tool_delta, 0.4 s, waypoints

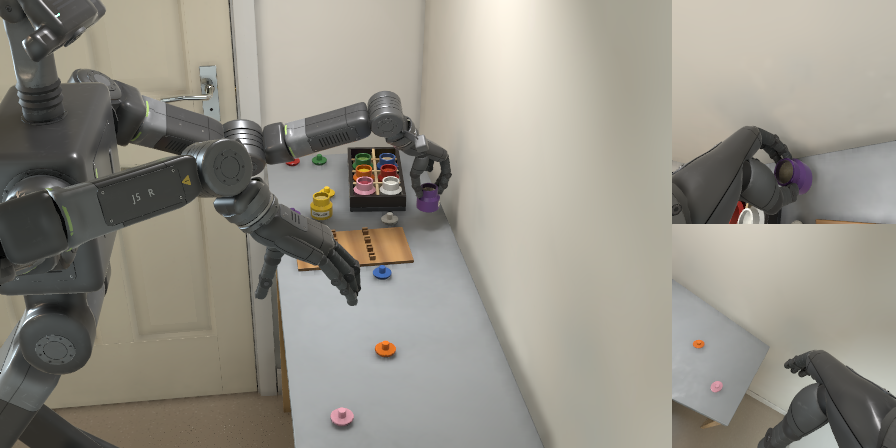R -46 692 938, 0 100 0, 100 0 7, 96, tips 15 -12 123, 21 106 124, 4 106 125, -13 107 122, -28 104 102. L 192 933 1622, 0 100 0, -87 0 -49, 31, tips 15 -24 124, 24 -69 125, 6 -70 125, -9 -41 57, -21 -41 52. Base. Camera 1030, 0 53 85, 100 1 0

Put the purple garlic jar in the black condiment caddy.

R500500500500500500500 L428496460500500500485t502482495i499509498m500508497r499498499l500500499 B500500500
